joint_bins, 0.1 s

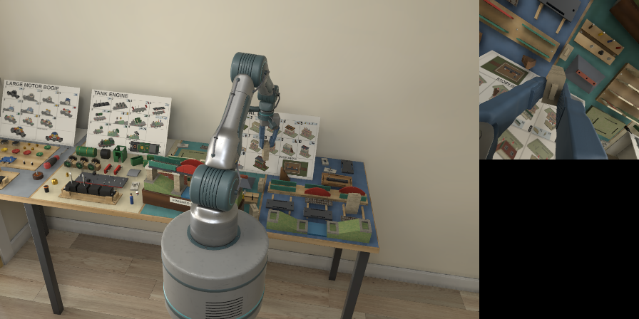R joints 31 42 85 0 52 -23, 569 -321 197, 0 1 -100, 14 99 1, 23. Torso joints 248. Base. Camera -990 198 1102, 83 -22 -52, -23 -97 5

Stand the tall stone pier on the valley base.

136 131 125 128 128 122 0 128 128 128 128
